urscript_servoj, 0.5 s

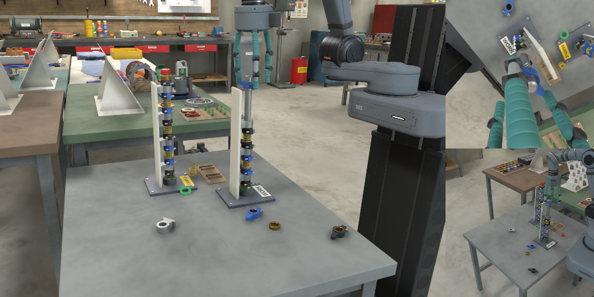R joints 60 -56 11 100 -26 87 -121, 436 -163 354, -6 -1 -100, 100 3 -6, 77. Torso joints 764. Base. Camera 1031 709 529, -47 -82 -34, -87 49 1
servoj([1.0549, -0.9791, 0.1853, 1.7441, -0.4567, 1.5140, -2.1176])
rq_move(101)
set_torso([0.764])
set_base([0.000, 0.000, 0.0000])

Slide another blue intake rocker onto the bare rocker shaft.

servoj([1.2854, -1.2256, 0.0809, 2.2740, -0.0985, 0.5830, -1.8545])
rq_move(113)
set_base([0.000, 0.000, 0.0003])
